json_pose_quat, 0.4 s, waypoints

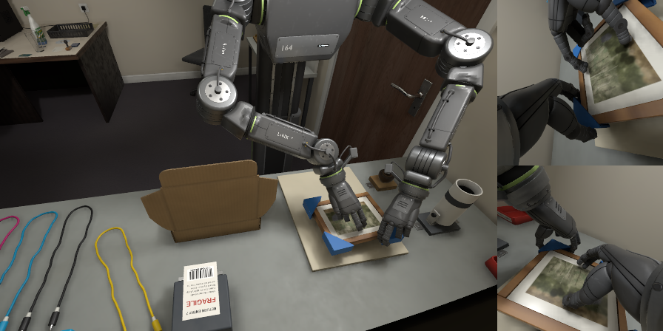R 539 32 91, 3 42 -91, 100 -1 3, 61, tips 13 2 105, 20 76 106, 5 76 105, -8 34 56, -18 33 50. L 602 109 74, 20 17 -97, -49 87 5, 55, tips 13 -5 105, 20 -73 105, 5 -72 105, -8 -33 56, -17 -33 50. Base. Camera 879 -330 650, -72 14 -68, 19 98 0
{"right": {"position": [0.539, 0.032, 0.091], "rotation": [0.142, -0.690, -0.691, -0.162], "gripper": 0.061, "thumb": [0.013, 0.002, 0.105], "index": [0.020, 0.076, 0.106], "middle": [0.005, 0.076, 0.105], "ring": [-0.008, 0.034, 0.056], "little": [-0.018, 0.033, 0.050]}, "left": {"position": [0.602, 0.109, 0.074], "rotation": [0.118, -0.250, 0.960, 0.056], "gripper": 0.055, "thumb": [0.013, -0.005, 0.105], "index": [0.020, -0.073, 0.105], "middle": [0.005, -0.072, 0.105], "ring": [-0.008, -0.033, 0.056], "little": [-0.017, -0.033, 0.050]}, "base": [0.000, 0.000, 0.000]}

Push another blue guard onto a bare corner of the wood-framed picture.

{"right": {"position": [0.539, 0.031, 0.089], "rotation": [0.145, -0.691, -0.690, -0.159], "middle": [0.003, 0.076, 0.106], "ring": [-0.009, 0.034, 0.056]}, "left": {"position": [0.603, 0.103, 0.074], "rotation": [0.118, -0.228, 0.965, 0.053], "gripper": 0.065, "thumb": [0.013, 0.000, 0.104], "index": [0.020, -0.078, 0.105], "middle": [0.006, -0.078, 0.105]}}
